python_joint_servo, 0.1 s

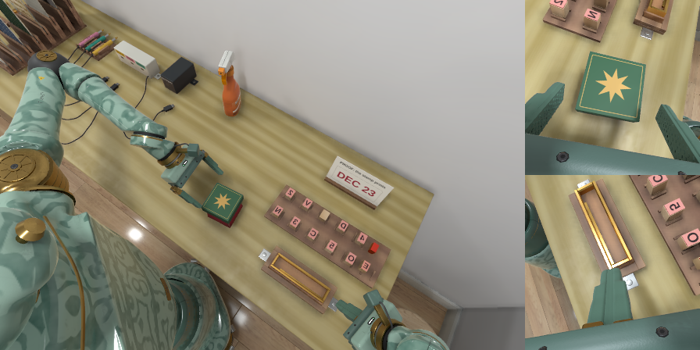R joints 74 49 -66 80 139 -105 137, 510 -241 1013, -13 52 -85, 97 24 0, 0. L joints 83 80 -97 144 -129 48 2, 354 187 1014, 36 -53 -77, -82 -57 0, 103. Torso joints 369. Base. Camera 331 -158 1734, 22 38 -90, 88 -47 1
right.servo_j([1.290, 0.847, -1.160, 1.392, 2.428, -1.825, 2.389])
right.gripper.move(0.000)
left.servo_j([1.457, 1.392, -1.690, 2.510, -2.244, 0.845, 0.040])
left.gripper.move(0.103)
torso.move(0.369)
base.move(0.000, 0.000, 0.000)

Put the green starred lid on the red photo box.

finish()
